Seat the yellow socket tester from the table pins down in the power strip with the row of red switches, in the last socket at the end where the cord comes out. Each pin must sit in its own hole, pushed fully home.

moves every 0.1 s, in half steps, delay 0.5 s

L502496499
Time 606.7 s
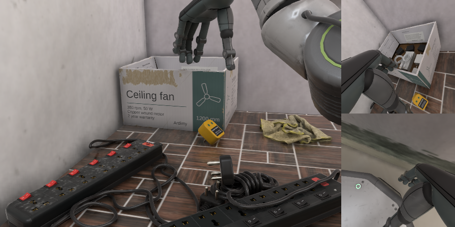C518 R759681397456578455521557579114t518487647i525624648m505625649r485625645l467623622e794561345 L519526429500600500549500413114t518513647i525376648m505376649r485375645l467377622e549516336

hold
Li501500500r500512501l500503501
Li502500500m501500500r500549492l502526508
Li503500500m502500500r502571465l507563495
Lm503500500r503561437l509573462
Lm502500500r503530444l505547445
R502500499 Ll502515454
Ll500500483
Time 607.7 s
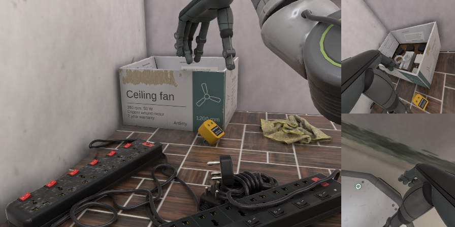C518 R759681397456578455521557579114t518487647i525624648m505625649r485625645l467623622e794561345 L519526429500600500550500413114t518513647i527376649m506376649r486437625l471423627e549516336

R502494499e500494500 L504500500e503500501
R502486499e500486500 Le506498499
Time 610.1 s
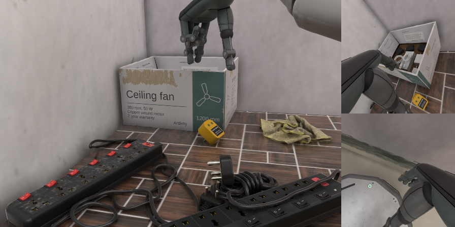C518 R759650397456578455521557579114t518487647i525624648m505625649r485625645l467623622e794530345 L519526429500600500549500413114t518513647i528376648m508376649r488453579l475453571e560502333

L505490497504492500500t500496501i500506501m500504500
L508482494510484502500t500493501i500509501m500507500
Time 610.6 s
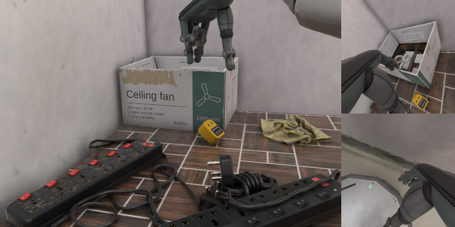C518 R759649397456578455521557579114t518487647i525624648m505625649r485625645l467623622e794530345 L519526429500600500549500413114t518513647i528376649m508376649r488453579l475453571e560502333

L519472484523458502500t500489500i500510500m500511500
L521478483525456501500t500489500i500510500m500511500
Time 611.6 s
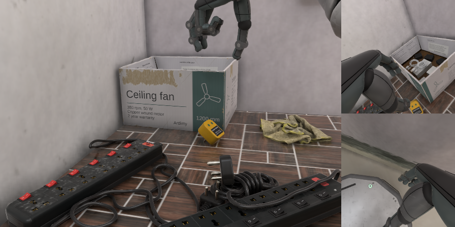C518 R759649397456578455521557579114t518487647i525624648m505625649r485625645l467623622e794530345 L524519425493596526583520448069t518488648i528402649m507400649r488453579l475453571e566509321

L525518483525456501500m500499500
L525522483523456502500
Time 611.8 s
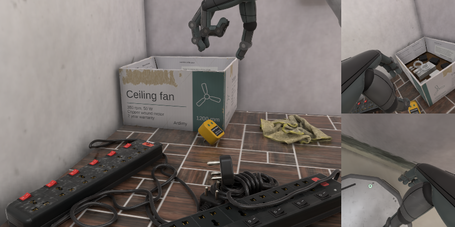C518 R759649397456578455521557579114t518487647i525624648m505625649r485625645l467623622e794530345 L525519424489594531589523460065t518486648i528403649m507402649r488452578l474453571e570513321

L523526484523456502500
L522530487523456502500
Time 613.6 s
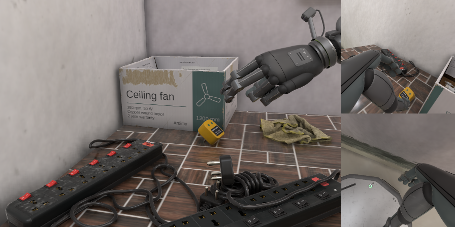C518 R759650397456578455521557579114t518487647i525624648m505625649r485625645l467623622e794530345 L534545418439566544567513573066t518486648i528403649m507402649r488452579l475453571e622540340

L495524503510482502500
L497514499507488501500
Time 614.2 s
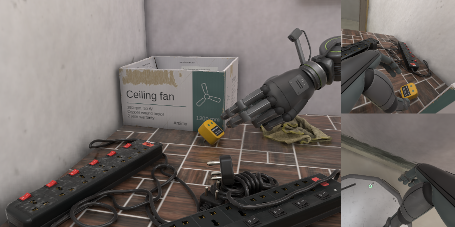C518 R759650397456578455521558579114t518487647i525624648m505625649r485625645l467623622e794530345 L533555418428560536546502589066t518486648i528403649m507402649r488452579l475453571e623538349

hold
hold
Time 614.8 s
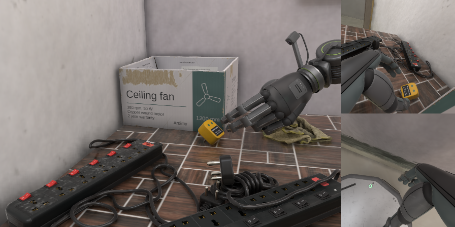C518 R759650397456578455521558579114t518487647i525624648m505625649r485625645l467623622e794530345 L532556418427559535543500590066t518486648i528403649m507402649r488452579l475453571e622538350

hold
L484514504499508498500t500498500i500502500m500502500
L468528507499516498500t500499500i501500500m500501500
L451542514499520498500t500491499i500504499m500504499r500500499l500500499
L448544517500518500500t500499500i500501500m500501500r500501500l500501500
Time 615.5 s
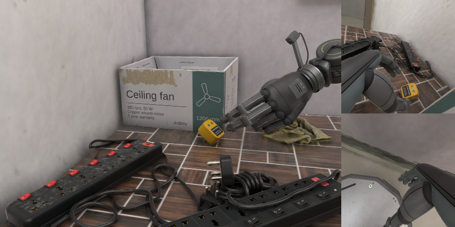C518 R759650397456578455521558579114t518487647i525624648m505625649r485625645l467623622e794530345 L531557419428559536545500589065t518486648i528403649m507403649r488452579l475453571e622538350

L478518513t500499500i500502500m500501500r500499500l500499500
Lt500496500i500503500m500502500
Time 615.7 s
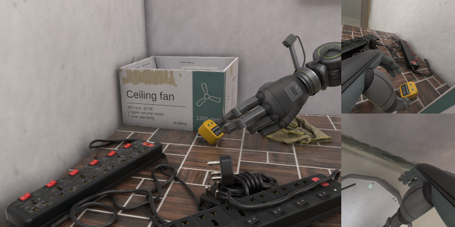C518 R759649397456578455521558579114t518487647i525624648m505625649r485625645l467623622e794530345 L527561420430560540550501587059t518482648i528405649m507405649r488452578l475453570e619538349

Lt499505501i501498500m500499501r500500501
Li500499500l501500501
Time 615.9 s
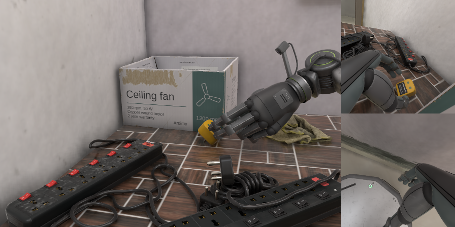C518 R759649397456578455521557579114t518487647i525624648m505625649r485625645l467623622e794530345 L524563421431559542552501585060t518483648i528405649m507404649r488452579l475454571e616537348

Lt500503500
hold
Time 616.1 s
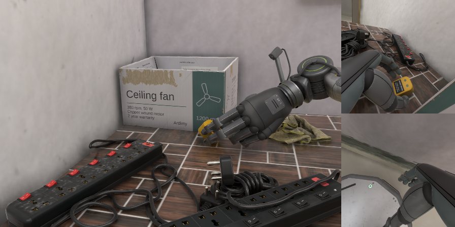C518 R759649397456578455521557579114t518487647i525624648m505625649r485625645l467623622e794530345 L522566423432560542553501585050t519477647i528409649m507408648r488452578l474453570e614536349

Lt500495500i500504500m500504500
Li500505500m500505500
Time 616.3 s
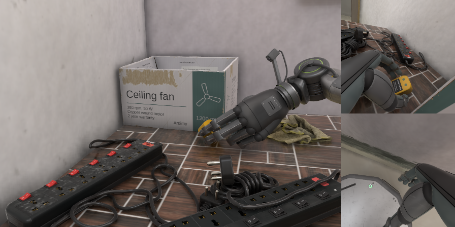C518 R759649397456578455521557579114t518487647i525624648m505625649r485625645l467623622e794530345 L521566423432560542553501585056t518481648i528407649m507407649r488452579l475453571e614536350

Lt500495500m500505500
Lt500495500i500505500m500505500
Lt500495500i500505500m500505500
Li500505500m500505500
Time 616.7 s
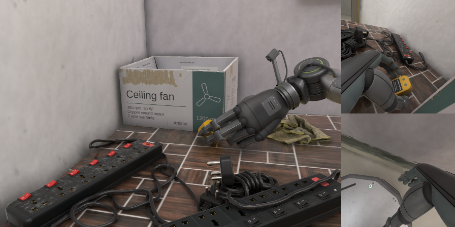C518 R759649397456578455521558579114t518487647i525624648m505625649r485625645l467623622e794530345 L521566423432560542553501585055t518481648i528408649m507408649r488452579l475453571e613536350

Lt500495500i500505500m500505500
Lt500494499i500502500m500503499
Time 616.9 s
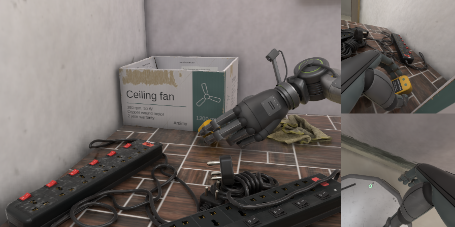C518 R759649397456578455521558579114t518487647i525624648m505625649r485625645l467623622e794530345 L521566423432560542553501585047t518477648i528412649m507412649r488452579l475453571e613536350

Lt501480495i499508498m500508497r500500497l500500497
Lt503467489i498514496m499514494r500500496
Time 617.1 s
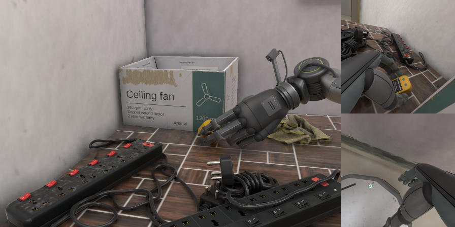C518 R759649397456578455521558579114t518487647i525624648m505625649r485625645l467623622e794530345 L521566423432560542553501585040t518474648i528415649m507415649r488452579l475453571e613536350

L500492500t503464487i498517495m499517493
L500478500t503464488i498519495m499519493r500500496l501499497
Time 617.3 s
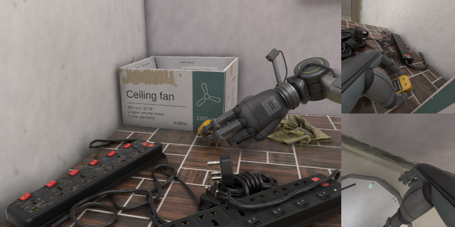C518 R759649397456578455521557579114t518487647i525624648m505625649r485625645l467623622e794530345 L521566423432560542553501585039t518473649i528417649m507417650r488452579l475453571e613536350

L500454500t503465488l501499497
L502432499r500500497
L502430499r500499497l500500497
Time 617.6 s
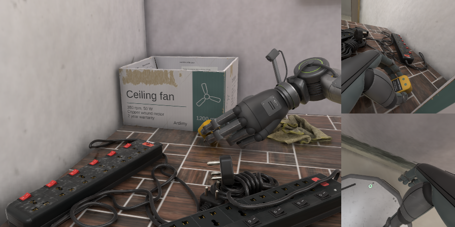C518 R759649397456578455521558579114t518487647i525624648m505625649r485625645l467623622e794530345 L521566423432560542553501585036t518471648i528417649m507417649r488452577l475453569e613536350

L501450497
Lr500499497l500500497
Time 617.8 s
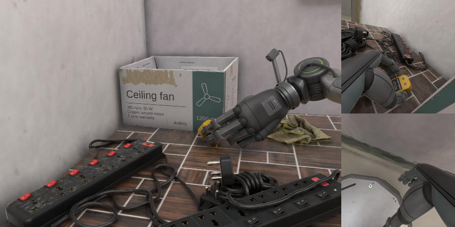C518 R759649397456578455521558579114t518487647i525624648m505625649r485625645l467623622e794530345 L521565423432560542553501585036t518470648i528417649m507417649r488452575l475453568e613536350

Lr500499497l500499497
hold
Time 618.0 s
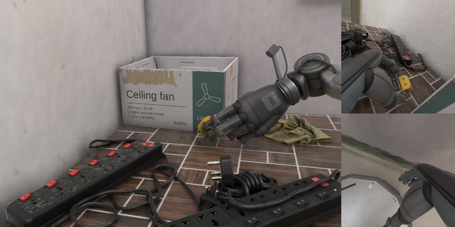C518 R759649397456578455521558579114t518487647i525624648m505625649r485625645l467623622e794530345 L521561423432560542553501585035t518471648i528417649m507417649r488452573l475452566e613536350

hold
L489478492497500495500r499499498l500499499
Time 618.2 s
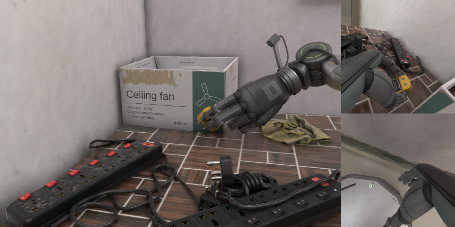C518 R759649397456578455521558579114t518487647i525624648m505625649r485625645l467623622e794530345 L521555423432560542553501585035t518471648i528417649m507417649r489451571l475452564e612535350

L476458483492502488500
L451436469487502479500
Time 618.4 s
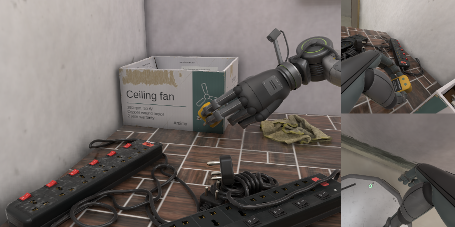C518 R759649397456578455521558579114t518487647i525624648m505625649r485625645l467623622e794530345 L521555423432560542553501585035t518471648i528417649m507417649r489451569l475452562e612535350

L428428455482502473500
L410428445479502468500
L399438437478502466500
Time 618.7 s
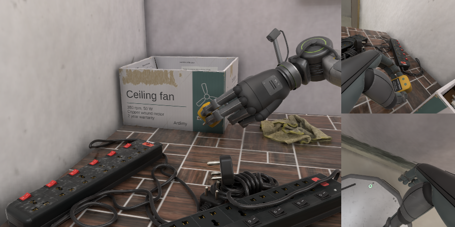C518 R759649397456578455521557579114t518487647i525624648m505625649r485625645l467623622e794530345 L521555423432560542553501585035t518471648i528417649m507417649r489451568l474451561e611535349

L393454433478502466500
L390468428478502466500
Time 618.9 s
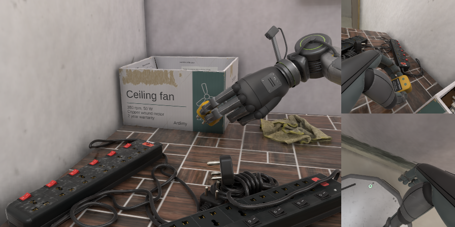C518 R759650397456578455521558579114t518487647i525624648m505625649r485625645l467623622e794530345 L518550421435564541554501584035t518471648i528417649m507417649r488450567l474450560e606534349

L388484429478502464500
L393498430477504462500
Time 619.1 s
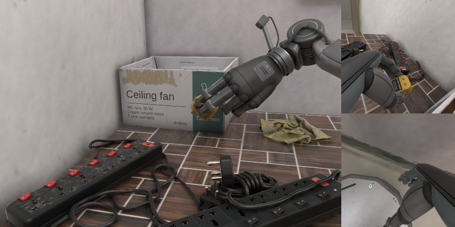C518 R759649397456578455521558579114t518487647i525624648m505625649r485625645l467623622e794530345 L513546418439569538554501584035t518471648i528417649m507417649r488450567l474450560e596529347

L410508442478502464500
L431516456480502470500
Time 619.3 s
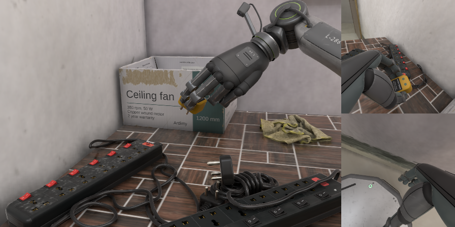C518 R759649397456578455521558579114t518487647i525624648m505625649r485625645l467623622e794530345 L505542413446577534554501584035t518471648i528417649m507417649r488450567l474450560e585523344

L456516471484502477500
L473516482489502483500
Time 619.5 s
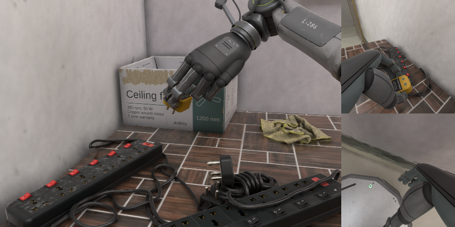C518 R759649397456578455521557579114t518487647i525624648m505625649r485625645l467623622e794530345 L497541408454583530555501584035t518471648i528417649m507417649r488450567l474450560e575516342

hold
hold
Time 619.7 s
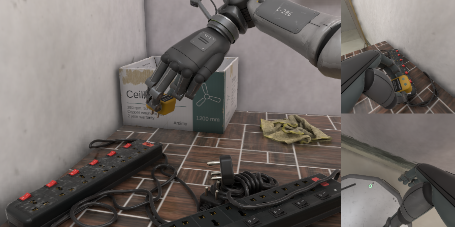C518 R759649397456578455521557579114t518487647i525624648m505625649r485625645l467623622e794530345 L487542401465591523556500583035t518471648i528417649m507417649r488450567l474450560e568509341

hold
hold
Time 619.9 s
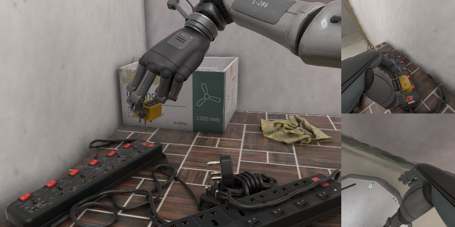C518 R759649397456578455521557579114t518487647i525624648m505625649r485625645l467623622e794530345 L482544398473594519556500583035t518471648i528417649m507417649r488450567l474450560e564505343

hold
hold
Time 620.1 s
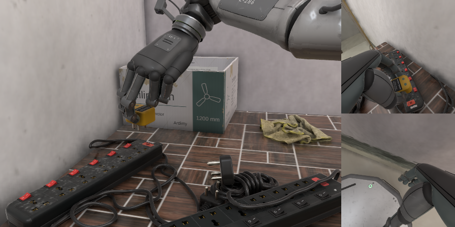C518 R759649397456578455521557579114t518487647i525624648m505625649r485625645l467623622e794530345 L481545397476596517557500582035t518471648i528417649m507417649r488450567l474450560e563504344

hold
L503496501498500501500
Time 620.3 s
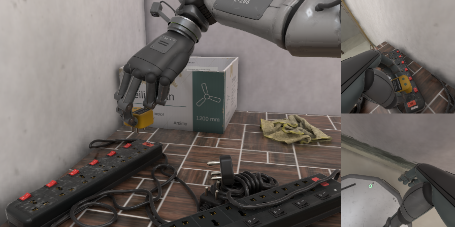C518 R759649397456578455521557579114t518487647i525624648m505625649r485625645l467623622e794530345 L481545397477596516557500582035t518471648i528417649m507417649r488450567l474450560e563503344

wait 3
L504508500
L504520500
